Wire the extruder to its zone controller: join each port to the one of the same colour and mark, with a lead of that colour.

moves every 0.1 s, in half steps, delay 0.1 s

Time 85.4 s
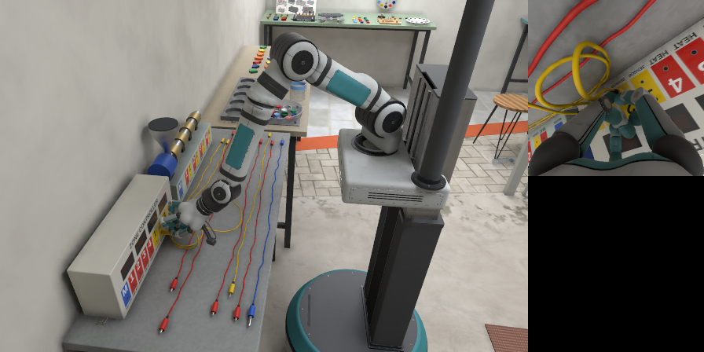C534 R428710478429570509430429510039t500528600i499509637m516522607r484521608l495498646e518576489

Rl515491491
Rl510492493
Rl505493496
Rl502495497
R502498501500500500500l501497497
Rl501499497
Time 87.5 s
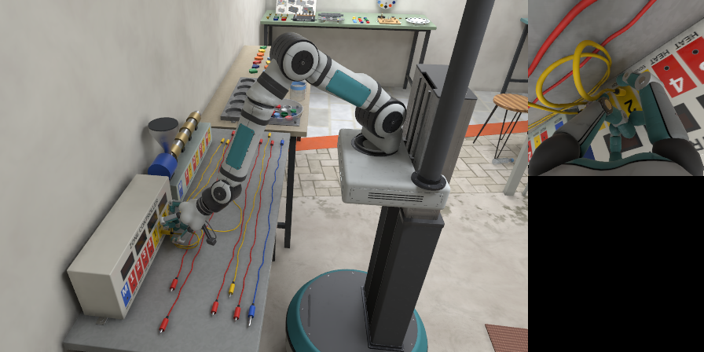C534 R428710478429570510430429509038t500528600i524487649m516522607r484521608l481494646e518576489

Ri496505498
hold
R504494501
R514488499i499501500
R523480494500494502500
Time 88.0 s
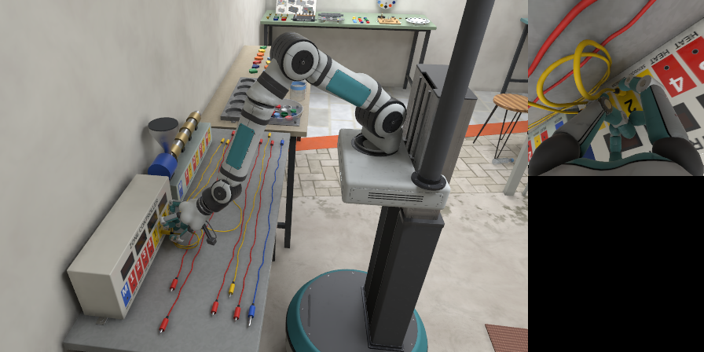C534 R429710478429570510430429509039t500528600i520493647m516522607r484521608l481494646e519575489

R534470486500482502500
R537468476499472502500
R528474470499464504500
R517486469499460504500
R509492469499458504500
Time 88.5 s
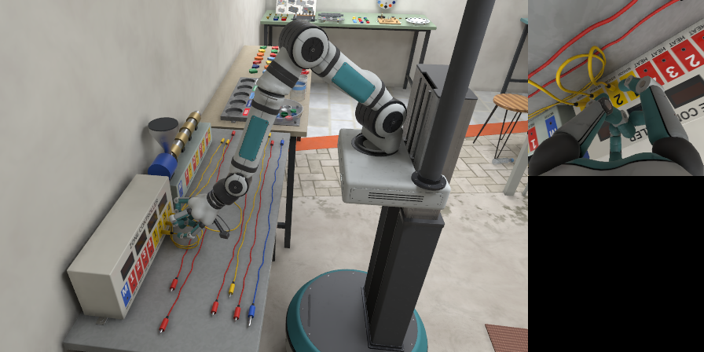C534 R436703471427568493432427493039t500528600i519494647m516522608r484521608l481494646e524569492

R504496468499458504500
R503498468499458502500
R503498468498456500500
R501498469500456498500
R501498469501456498500
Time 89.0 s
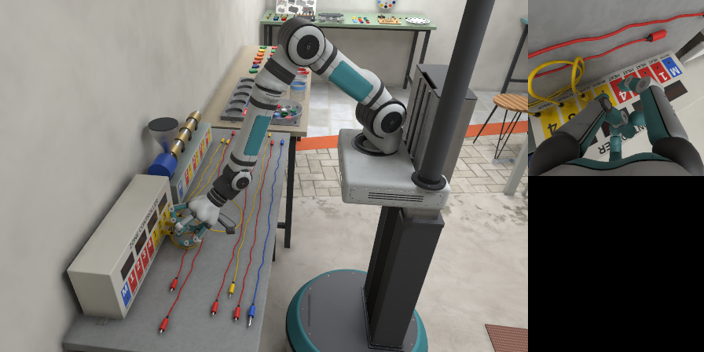C534 R437703461435567464441426468039t500528600i519494647m516522607r484521608l481494646e521570497

R501498469503458495500
R503498468503458495500
R503498468505456495500
R501498469505456495500
R501498469507458494500
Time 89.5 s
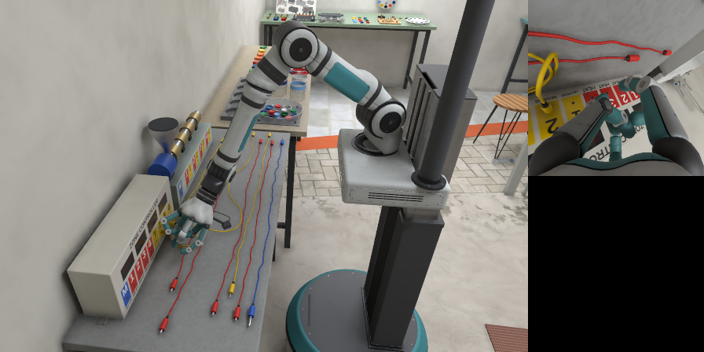C534 R437703452456571445456429444039t500528600i519494647m516522607r484521608l481494646e518573499

R503498468507458496500
R503496468507460496500
R501498471509464496500
R500498475510468498500
R502498481508472498500
